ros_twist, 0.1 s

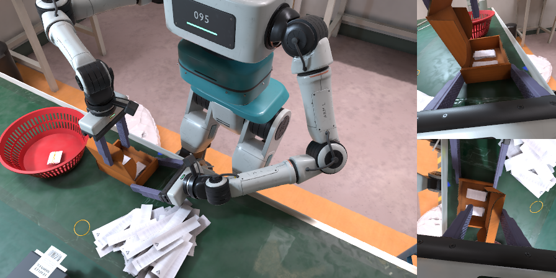R 456 -62 135, -1 -1 -100, 99 13 -1, 62. L 410 -13 21, 12 -93 -36, -99 -13 0, 103. Base. Camera 797 526 881, -53 -41 -74, -61 79 -1

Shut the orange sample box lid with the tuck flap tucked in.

right_twist: {linear: {x: -0.159, y: -0.018, z: -0.017}, angular: {x: 0.00, y: 0.00, z: 0.00}}
right_gripper: {position: 0.062}
left_twist: {linear: {x: 0.000, y: 0.000, z: 0.000}, angular: {x: 0.00, y: 0.00, z: 0.00}}
left_gripper: {position: 0.098}
cmd_vel: {linear: {x: 0.000, y: 0.000}, angular: {z: 0.00}}
